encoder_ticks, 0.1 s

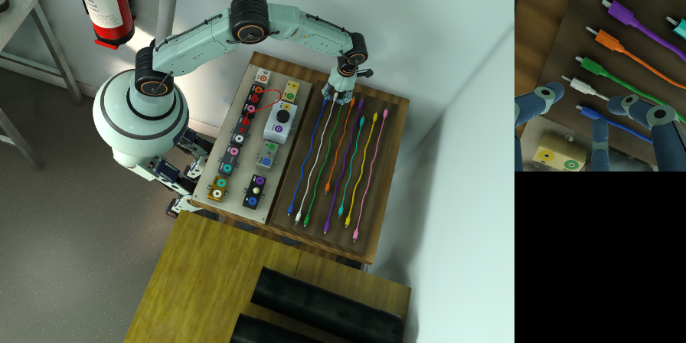R joints -22 32 77 -4 61 114, 526 216 870, 0 1 -100, -1 -100 -1, 41, tips 0 -51 146, 15 9 146, -15 9 146. Torso joints 158. Base. Camera 456 -778 2196, -7 43 -90, 95 31 8
1799,2410,2919,2002,2738,3344,41,0,-51,146,15,9,146,-15,9,146,158,0,0,2048

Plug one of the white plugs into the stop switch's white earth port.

1800,2414,2920,2002,2733,3344,41,0,-51,146,15,10,146,-16,9,146,158,0,0,2048
